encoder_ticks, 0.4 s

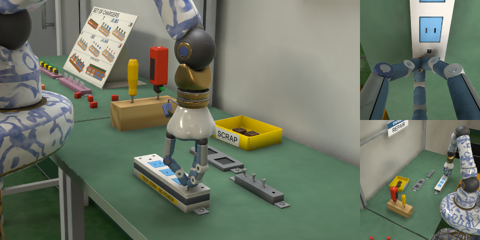R joints 72 38 -10 111 12 32 -35, 136 -423 64, 0 1 -100, 58 -82 -1, 0, tips 0 -8 145, 6 4 146, -7 3 145. Torso joints 589. Base. Camera -674 -937 467, 80 53 -28, 56 -83 3
2867,2480,1936,3315,2181,2414,1649,0,0,-8,145,6,4,146,-7,3,145,589,0,0,2048

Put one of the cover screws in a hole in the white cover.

2867,2483,1937,3318,2182,2408,1649,0,0,0,140,-5,-3,138,2,-2,139,589,0,0,2048
